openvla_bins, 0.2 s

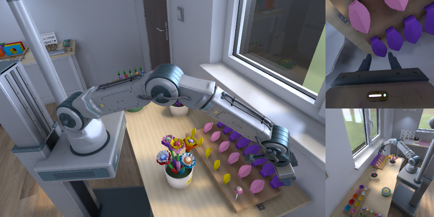R 429 236 708, 48 65 59, 5 -69 72, 50. Base. Camera 704, -9 -80 -59

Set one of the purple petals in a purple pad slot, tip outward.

130 130 130 128 128 128 115 128 128 128
